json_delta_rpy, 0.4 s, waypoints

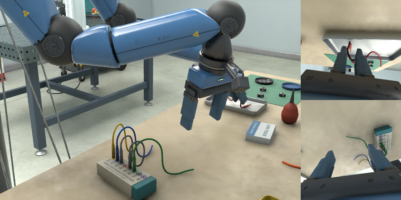R 558 -73 171, -16 13 -98, -63 -77 0, 78. L 643 410 50, 37 50 -79, -80 59 0, 22. Base. Camera 625 -789 482, -23 91 -36, 97 25 0

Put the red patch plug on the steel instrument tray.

{"right": {"position": {"x": -0.3, "y": -0.2, "z": 0.2}, "rotation": {"roll": 0.0, "pitch": -0.1, "yaw": 0.1}}, "left": {"position": {"x": -24.6, "y": -33.9, "z": 67.9}, "rotation": {"roll": 0.1, "pitch": 0.0, "yaw": 0.0}}}
